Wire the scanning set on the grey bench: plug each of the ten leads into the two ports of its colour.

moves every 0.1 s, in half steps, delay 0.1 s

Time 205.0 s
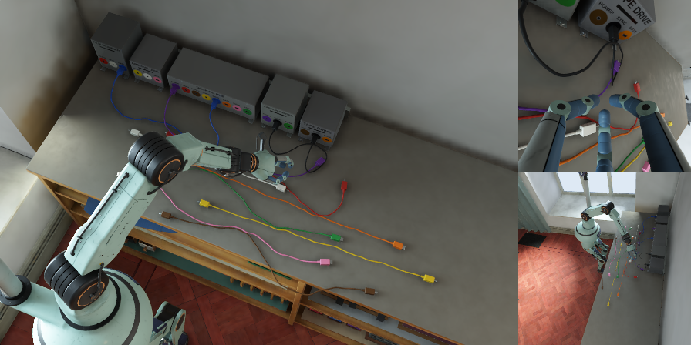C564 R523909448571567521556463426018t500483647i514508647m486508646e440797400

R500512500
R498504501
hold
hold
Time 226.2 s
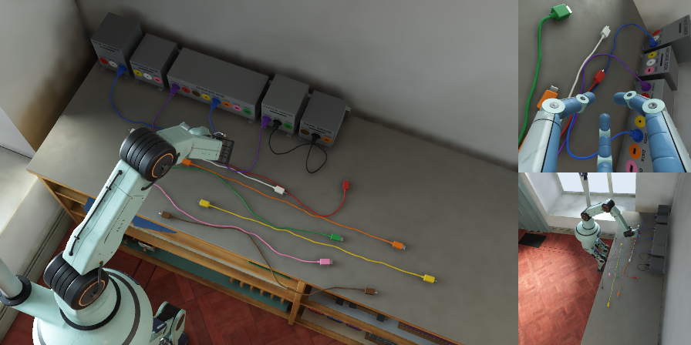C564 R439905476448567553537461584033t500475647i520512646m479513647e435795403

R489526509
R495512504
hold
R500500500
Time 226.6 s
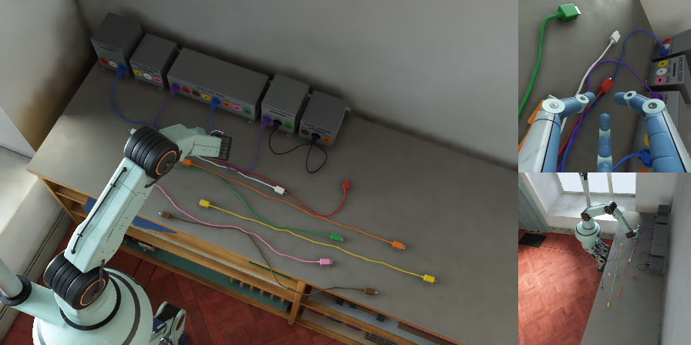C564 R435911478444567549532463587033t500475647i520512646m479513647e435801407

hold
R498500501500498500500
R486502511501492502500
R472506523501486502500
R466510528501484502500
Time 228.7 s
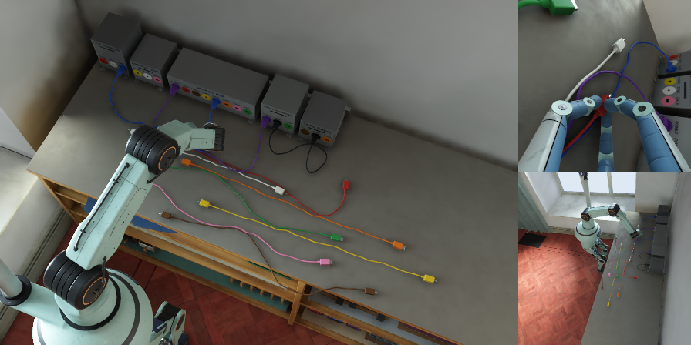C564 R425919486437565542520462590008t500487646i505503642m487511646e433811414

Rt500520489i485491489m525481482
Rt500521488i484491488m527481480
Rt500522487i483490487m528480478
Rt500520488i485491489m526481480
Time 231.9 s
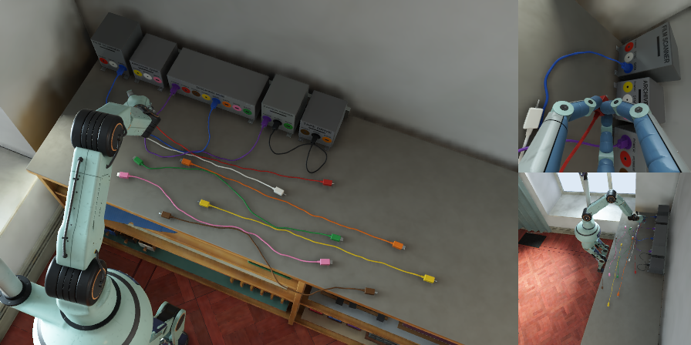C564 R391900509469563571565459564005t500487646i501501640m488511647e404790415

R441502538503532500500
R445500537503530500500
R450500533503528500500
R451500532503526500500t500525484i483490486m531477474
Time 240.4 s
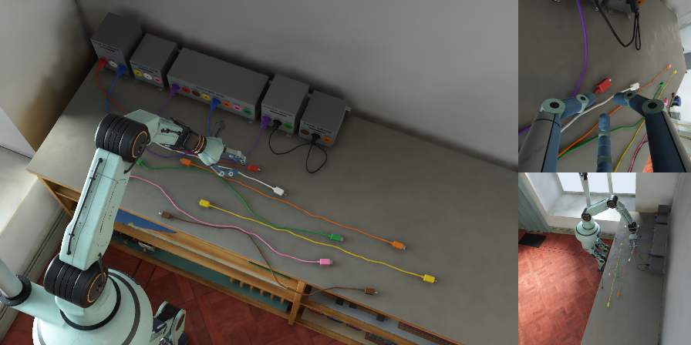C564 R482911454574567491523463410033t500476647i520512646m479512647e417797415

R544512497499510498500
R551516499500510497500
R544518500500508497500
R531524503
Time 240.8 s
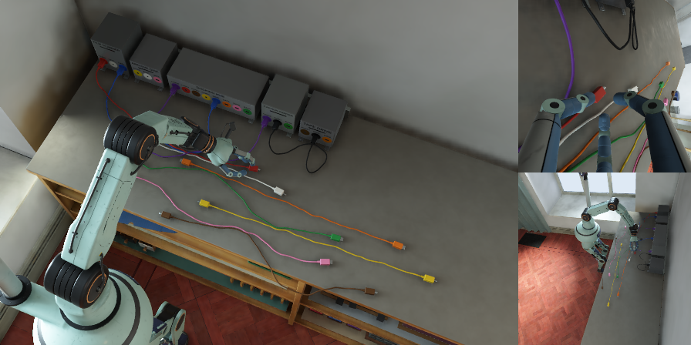C564 R491914454574566487517463409033t500476647i520512646m479512647e421802416

R517528504
R505522506
R501514504
R501510502
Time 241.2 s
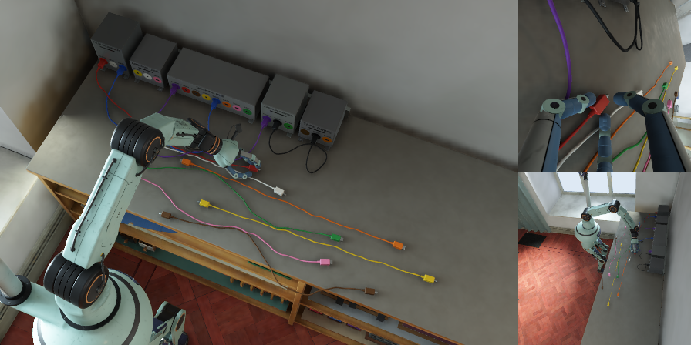C564 R494919455574566486515462409032t500477646i520512646m479513647e424808418

hold
Rt500510501i490494500m509492500
hold
Rt500504499i493496497m506494497
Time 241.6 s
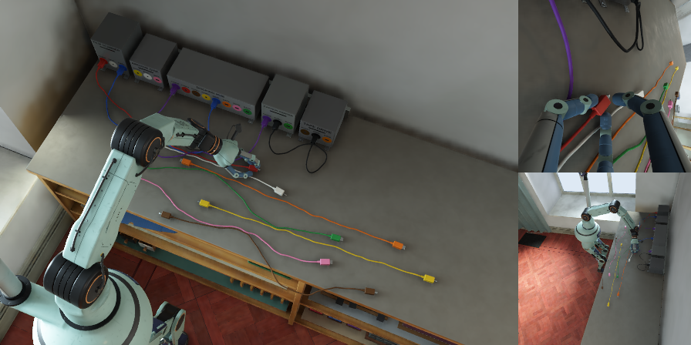C564 R494919455574566486516463409021t500484646i516509647m484511647e424808418

Rt500515492i480488488m521485487
Rt500525485i472484478m531479476
R500502500t500526484i475486480m531478475
Rt500525485i478487483
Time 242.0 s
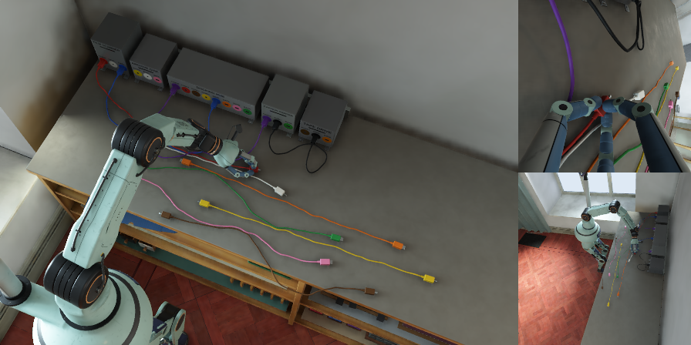C564 R494919455574565486515463409007t500487645i504502641m488511646e424808418

Rt500524486i481489486m530478476
Rt500523486i483490488m530479476
Rt500522486i485491489m529480477
Rt500521488i486492491m527481479
R500500500t500526483i481489485m533477472
R500492500t500527482i480488483m534477470
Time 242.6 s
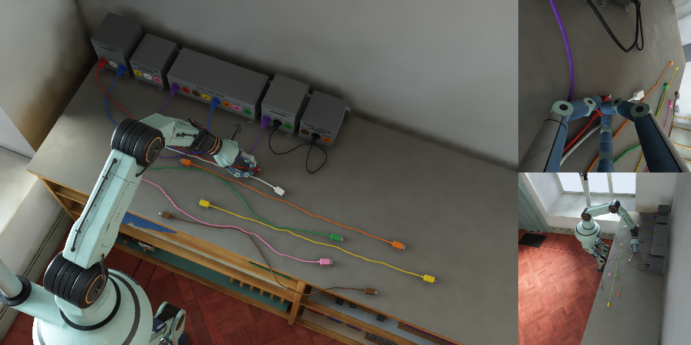C564 R494919455574565486515462409006t500487646i502501639m487511647e424808418

R498476501500498500500t500528482i479488483
R497456503500492500500t500526484i483490487m532478473
R485442510503482500500t500520489i489493493m526482481
R468440521503472500500t500520488
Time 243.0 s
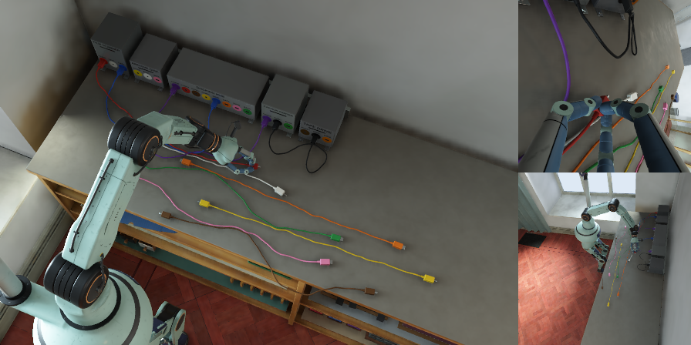C564 R494913456575565489520463409005t500487646i501500639m487511647e423804416

R451450535504466499500m526481480
R440468544504464499500
R434484549504462499500
R432494550506464501500
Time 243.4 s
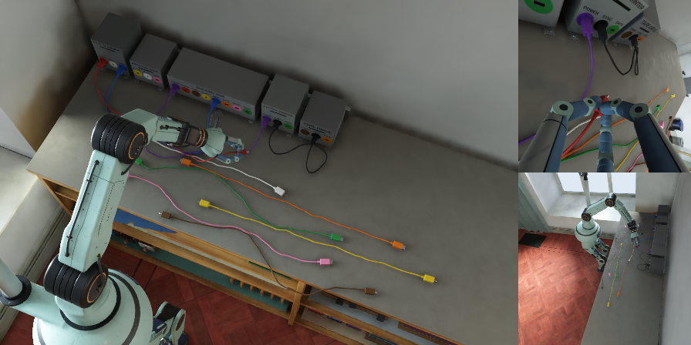C564 R483903464575565511542465416005t500486646i501500639m487511647e417792412

R431498551504462502500
R432498550503462500500t500522487i487493491m528481478
R431496551504462499500t500521488i489493492m526481480
R434496552506462501500t500522487i487493491m528480478
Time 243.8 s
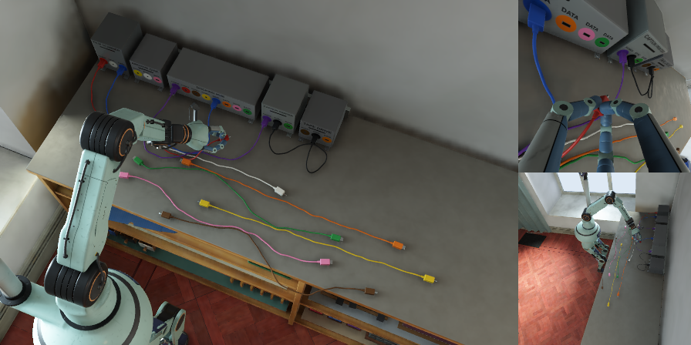C564 R468903476569564533564467430005t500486646i501500639m487511647e411789411

R435496550506462501500t500521488i489493492m526481480
R435498550506462501500t500523485i486492489m529480476
R434498552506462501500t500526483i483490486m532478472
R435498550504462499500t500528481i481489483m535477469
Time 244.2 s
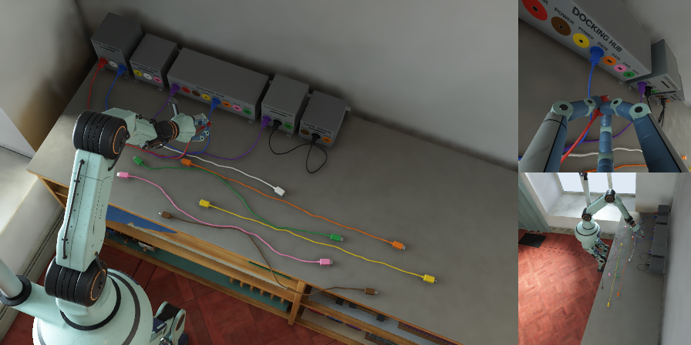C564 R453902488557562553581470449005t500487646i501500639m487511647e407788412

R434498552504462499500
R437498552506462501500
R439502555506462501500
R444508558506462501500
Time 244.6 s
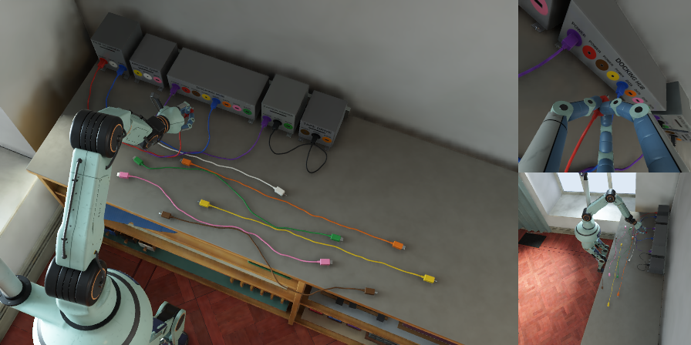C564 R438901499540560569592471473005t500487646i501500639m487511647e405788413

R459518560503468500500
R479530559503476500500
R495532548503486500500
R504524527
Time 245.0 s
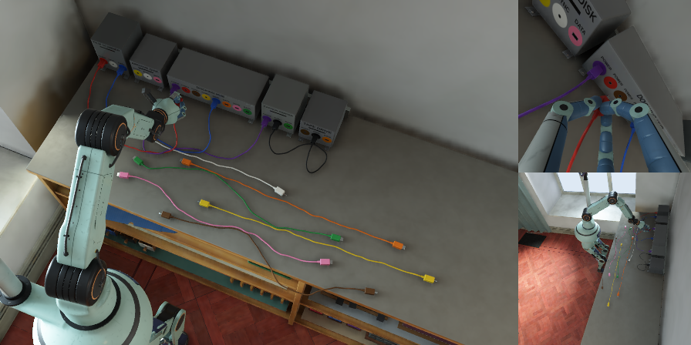C564 R430906512524559577595471492005t500487646i501500639m487511647e405795418

R506514513t500526483i483490486m532477472
Rt500520488i489493493m526481480
hold
hold
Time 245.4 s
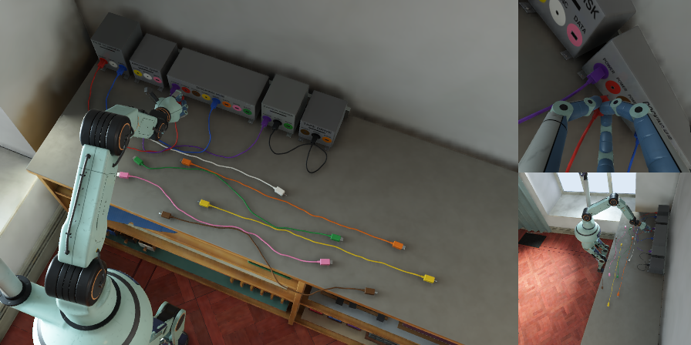C564 R431909515523558578596471493005t500486646i501500639m487511647e406799420

R500500510501504502500
R501500517503508503500
R502502519503508503500
R504502517503508503500
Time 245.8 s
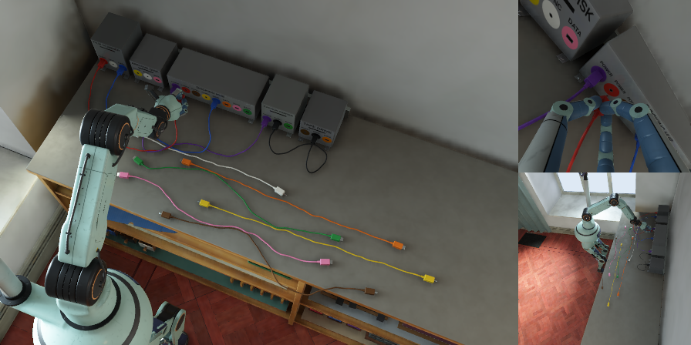C564 R431909517525558578596473489005t500486646i501500639m487511647e406800421

R506502513
R505502509
R506502508
R505502506
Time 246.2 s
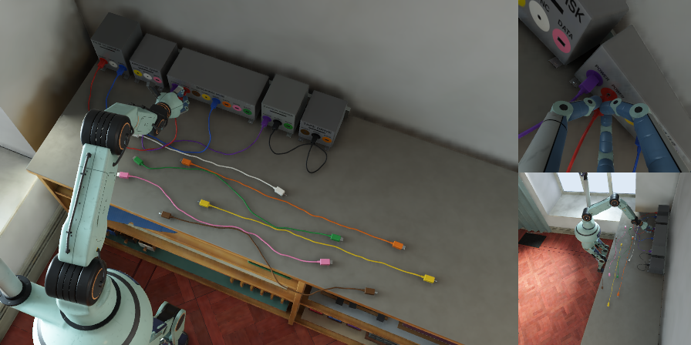C564 R432909520527557577596474486005t500486646i501500639m487511647e405802422

R504502507
R503500510
R503500510t500522487i488492491m528480478
R506502513t500525485i486491489m531478475
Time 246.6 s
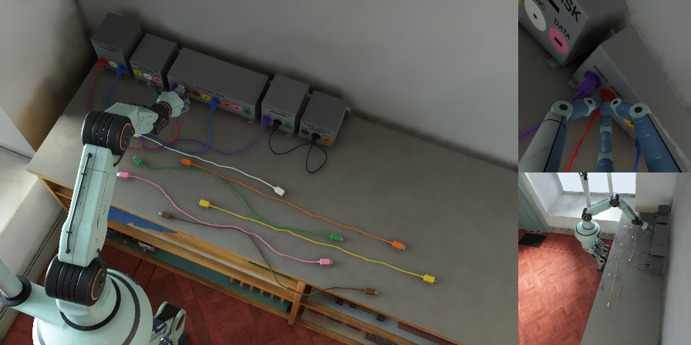C564 R433909521527558577596474486005t500486646i500500639m487510647e406803422

R505502516t499527483i483490486m534477471
R508502519t499528481i482489485m535477468
R508504519
R508502519t499528481
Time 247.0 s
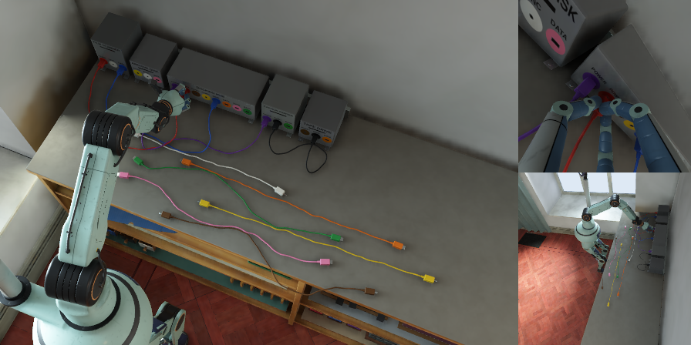C564 R433910523527558577596474486004t500486646i500500638m487510647e406804423

R507502518
R506502521i481489484m535478469
R506502521
hold
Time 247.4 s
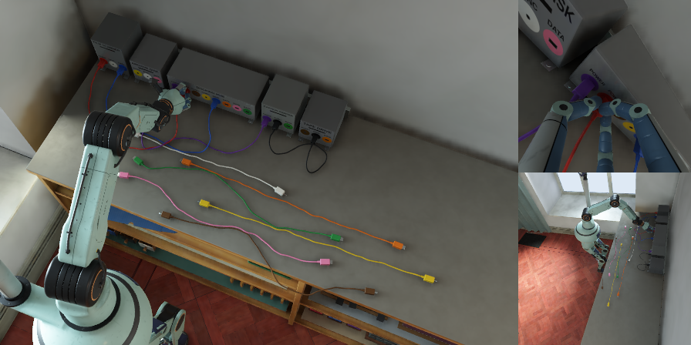C564 R434910523527558577596474486005t500487646i499500638m486510647e406805423

hold
R502502509t500515492i491494493m520487487
R500500500t500499500i499500500m501500500
R499500498t500498500i502501500m499501500
R499498498t500496500i504502500m497502500
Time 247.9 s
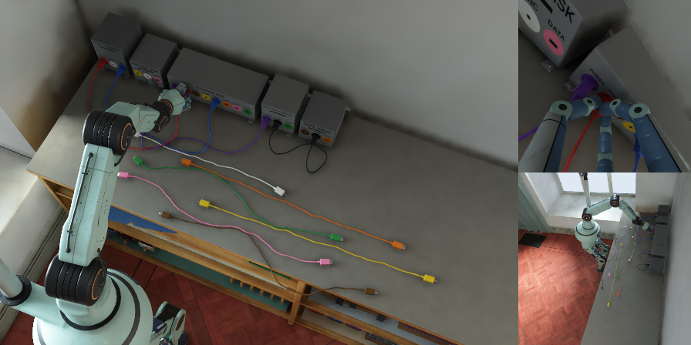C564 R434909523527558577596474486007t500485646i499500638m485511648e406804423

R497490497t500495500i509505503m496501499
R495478491t500495500i512507506m497500499
R490460475500498500500t500497500i512507507m499499499
R485450460499492498500t500496500i512507505m497500499
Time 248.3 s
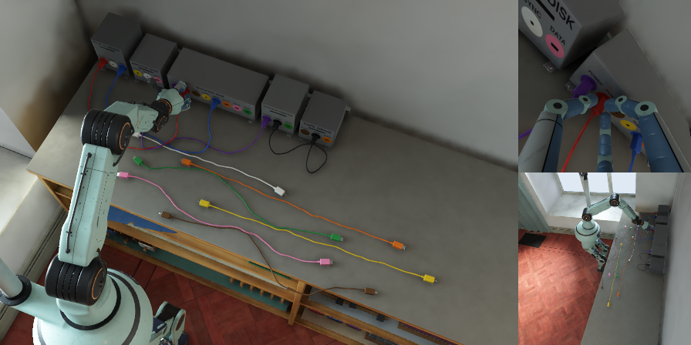C564 R433906521527557577596474486020t500479646i509505642m481512647e406802422

R485458460500480497500i509505503
R489474465499470496500i506504502
R490488472498464494500
R490492472498464494500
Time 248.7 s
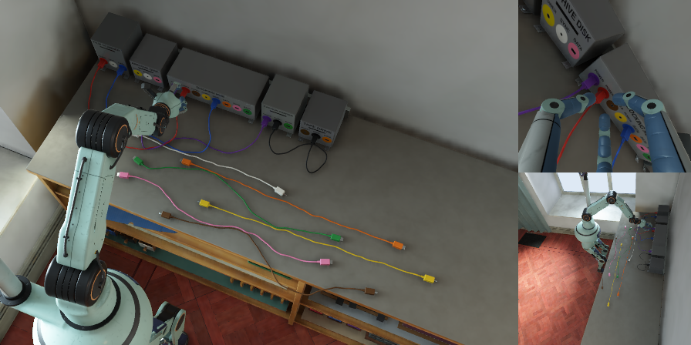C564 R430898513515557581596471502031t500476646i520511646m479512646e407792415

R488494473497464497500i501501500
R488496473497462497500i501500500
R488498473499462496500i501500500
R488500473499464496500
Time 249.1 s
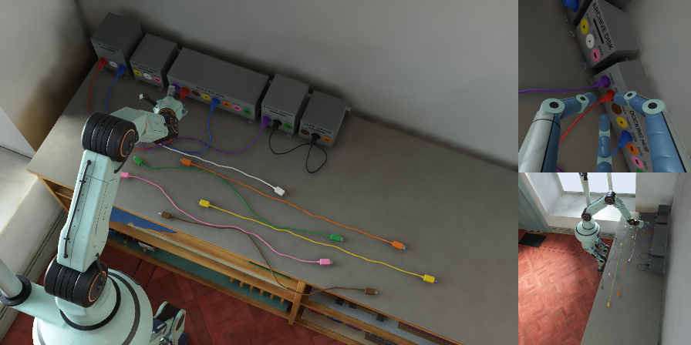C564 R426897507495558581590468529033t500476646i521512647m479512646e412789411

R486500473499462496500
R487500472499462496500
R487502475498462494500
R487502475498462494500
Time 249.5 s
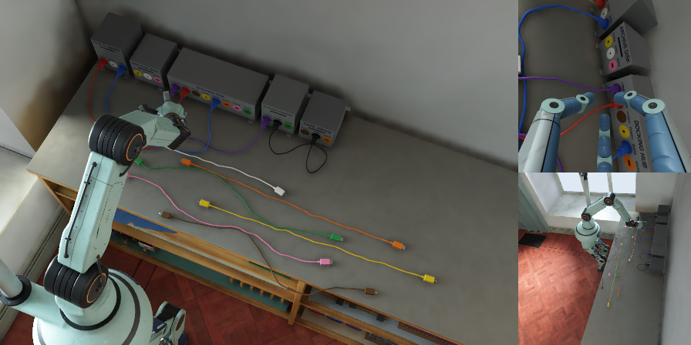C564 R423897501475559577578466552033t500476646i521512647m478512646e417789409

R487502475499464496500
R487502475499464496500
R486502473499462496500
R485502476499462496500
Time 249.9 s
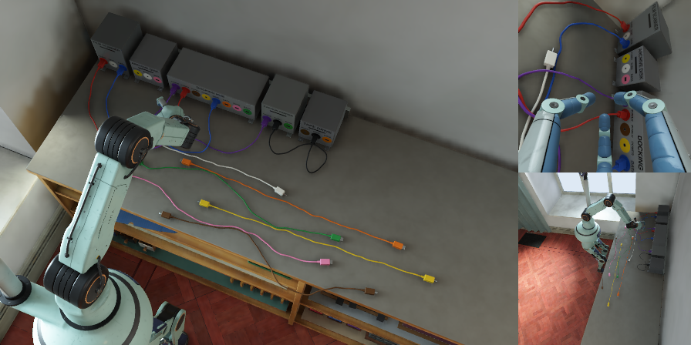C564 R419897496458561567560463571033t500476646i521512647m478512646e420790408

R485502476496464495500
R485502476498464494500
R484504477499464496500
R481506477499462496500
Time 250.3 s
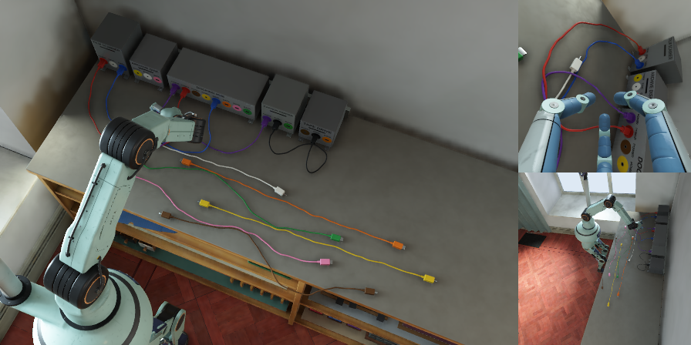C564 R416898490444563553537462585033t500476646i521512647m478512646e422791408

R482506478499462496500
R481506480499464496500
R473514483499468496500
R469520487497474497500
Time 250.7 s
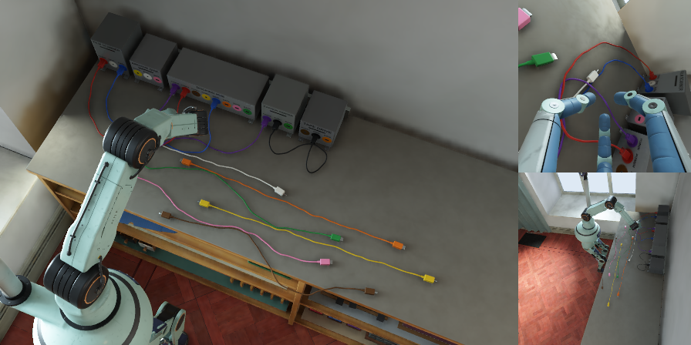C564 R411899484433566536511462592033t500476646i521512647m478512646e423794410

R473520496499484498500
R480514501
R491508502
hold
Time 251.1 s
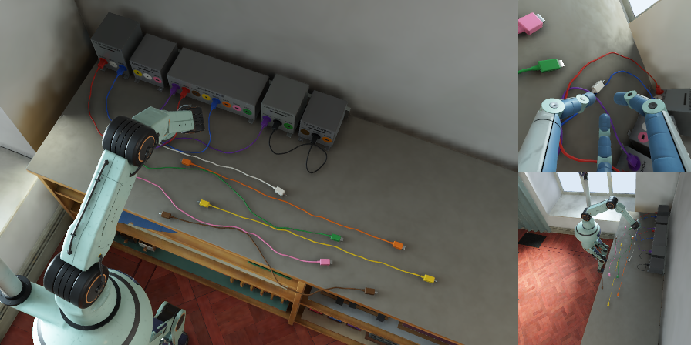C564 R406903483431567528502462593033t500476646i521512647m478512646e422798413

hold
hold
R481504508
R463510515
R450514518499498498500
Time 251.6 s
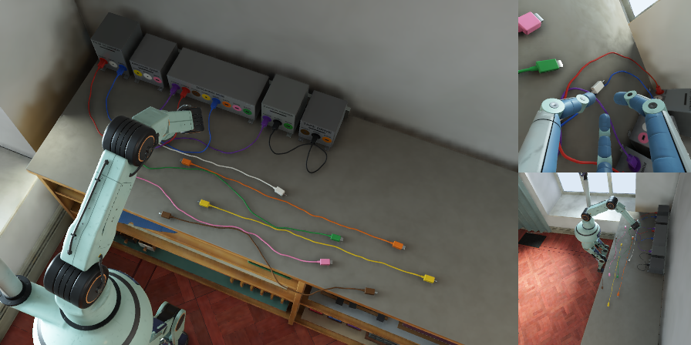C564 R404903484431566529502462593033t500476646i521512647m478512646e421798414

R450516518
R459526516500498500500
R472536510
R488540505501498502500
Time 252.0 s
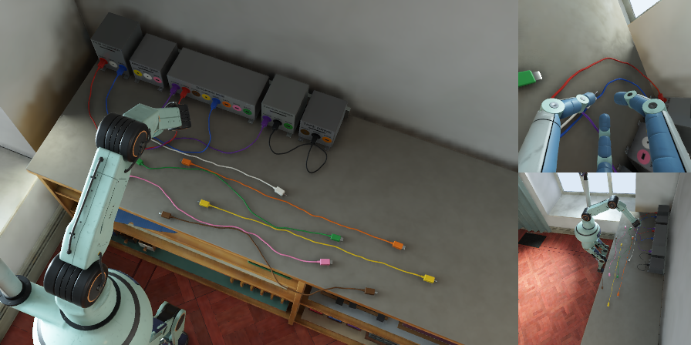C564 R394908488431567527500463593033t500476646i521512647m478512646e416800417

R498538501
R503534500500500500500
R504528499
R504520499
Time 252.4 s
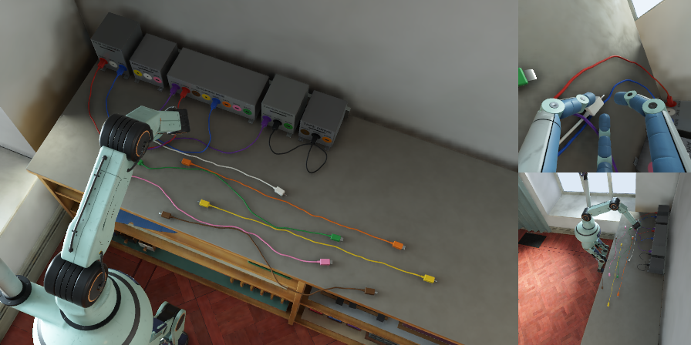C564 R393916488430566527500463593033t500476646i521512647m478512646e417807420

R503512497
R503506497
R502504499t500498501m501499500
Rt500503501i495497500m504497500
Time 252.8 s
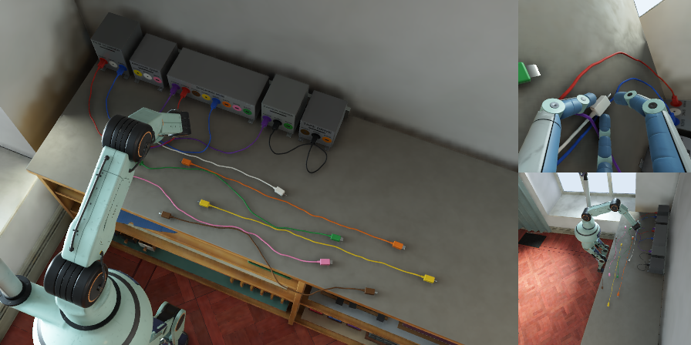C564 R394918488430567527500463593032t500478646i521512647m479513646e418809421

Rt500510501i490494500m510494500
Ri490494500m510494500
Rt500505498i492495496m508495497
Rt500516491i480488487m522486486
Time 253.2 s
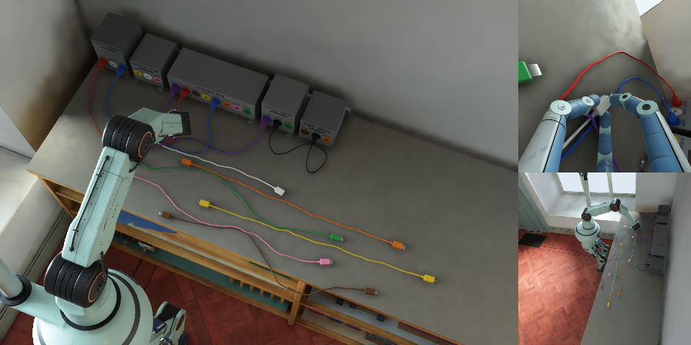C564 R394919488430567527500463593018t500484647i514508647m484511648e418809421

Rt500522488i476486483m527482481
Rt500516493i488493493m518486489
Rm519486488
Rt500517491i489494493m521484486
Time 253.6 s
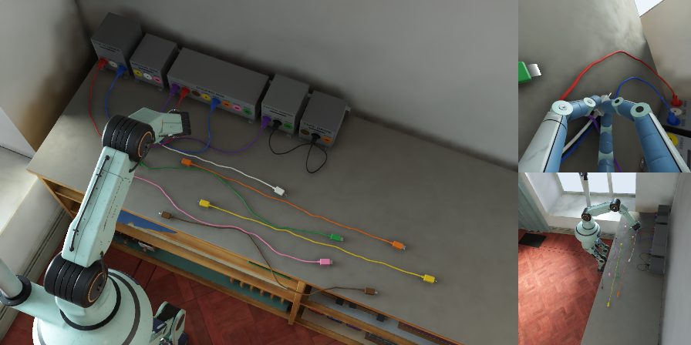C564 R394919488430567527500463593007t500486646i503502641m487511647e418809421

Rt500516492i491495495m520485487
Rt500515492i492495495m518486488
R498500501t500518490i488493492m523484484
R493498504t500526483i479488482m532478473
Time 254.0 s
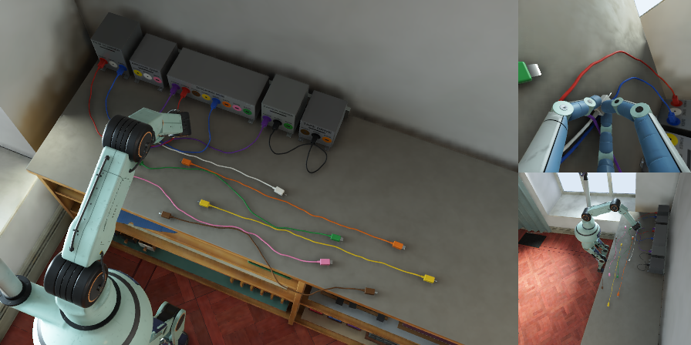C564 R394919488430567527500463593007t500486647i503502641m487511647e418809421

R484494505t500528481i477487480m534477470
R469486510502508499500t500528481
R456476516502518499500t500526483i481489484m532478473
R454470517503526497500t500524485i483490486m530479476
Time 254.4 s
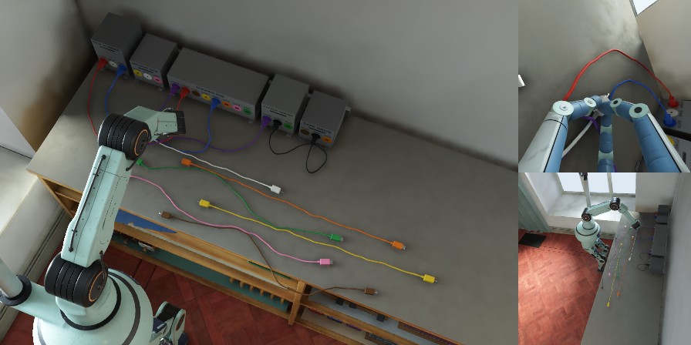C564 R389916490432567530504462592005t500487646i501501640m487511647e415807421

R453470515505534496500
R459468513505538496500
R462466513505538496500
R461468519505538496500
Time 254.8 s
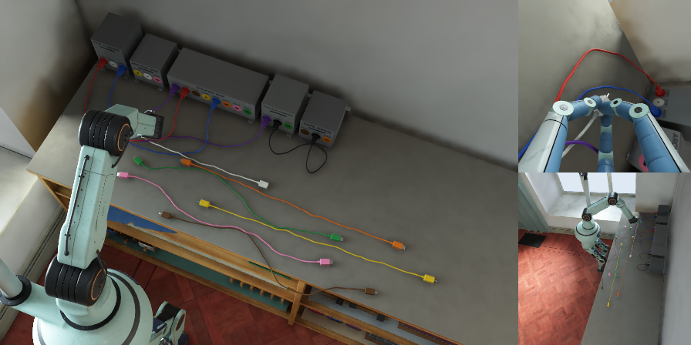C564 R380910493444567548526459588005t500487646i501501640m487510647e407796418

R463472525505538496500
R467478532506538498500
R470482540506538498500t500526484i482489485m532479474
R473488543505536496500t500528481i479488481m534477470
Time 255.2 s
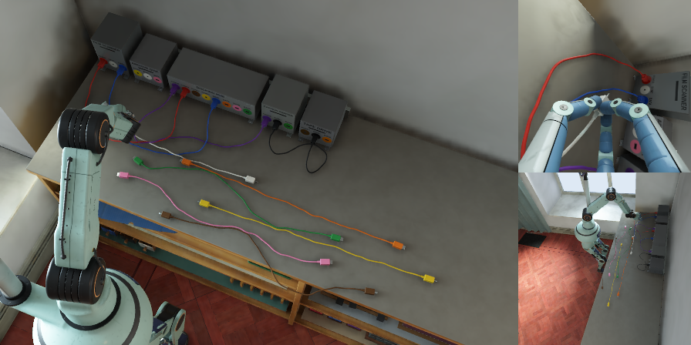C564 R373904500461566564548455576005t500487646i501501640m487510647e396789415

R474492544503536497500
R477494542504534499500
R480496539506532498500
R482498538505532496500
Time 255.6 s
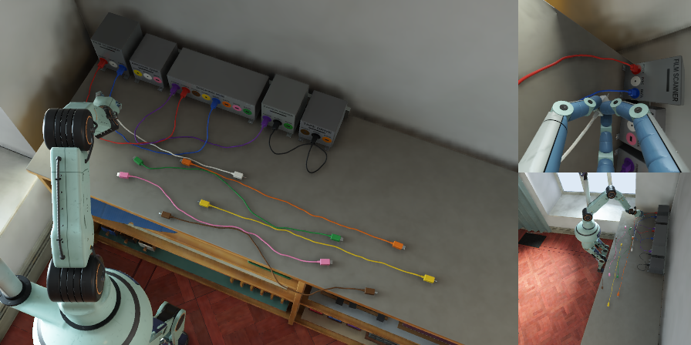C564 R369903509480565573564452560005t500487646i501501640m487510647e387789416

R482498538503530497500
R481496536503528497500
R484496537506528498500
R484498537506530498500
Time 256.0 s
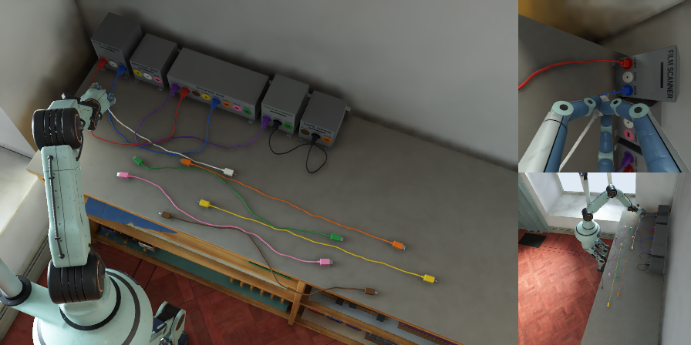C564 R365902517498564577574449544005t500487646i501501640m487510647e379792418

R483500540503532497500
R483500545505534496500
R482502548505536496500
R485508548505538496500
